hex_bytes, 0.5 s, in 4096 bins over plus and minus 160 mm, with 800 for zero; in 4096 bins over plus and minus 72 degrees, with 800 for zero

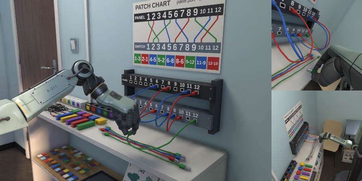R -24 308 785, 17 98 11, 93 -13 -34, 1, tips 19 43 148, 22 71 150, 8 54 76, -14 52 67. Base. Camera 411, 0 20 98, 100 0 0

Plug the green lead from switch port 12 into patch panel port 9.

8CA8D43448188859C3FF5800800800800800800800800800800800800800800800
